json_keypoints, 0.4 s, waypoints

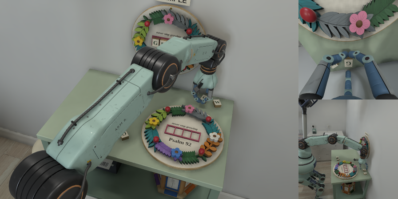R 620 -253 39, 0 -1 -100, 70 72 0, 40, tips 0 -8 147, 7 4 147, -58 34 147. Base. Camera -280 -272 812, 72 19 -67, 29 -96 4
{"arm": {"points": [619.0, -252.4, 158.6, 598.7, -274.7, 38.7, 640.6, -231.6, 38.6], "thumb": [0.0, -8.3, 147.1], "index": [7.5, 4.3, 147.2], "middle": [-58.3, 33.6, 147.1]}, "base": [0.0, 0.0, 0.000]}

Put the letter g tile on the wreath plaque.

{"arm": {"points": [618.3, -251.7, 153.6, 597.5, -273.7, 33.7, 640.3, -231.2, 33.6], "thumb": [0.0, -7.8, 146.9], "index": [7.3, 4.6, 146.7], "middle": [-59.9, 34.7, 146.4]}, "base": [-0.5, 0.2, 0.000]}
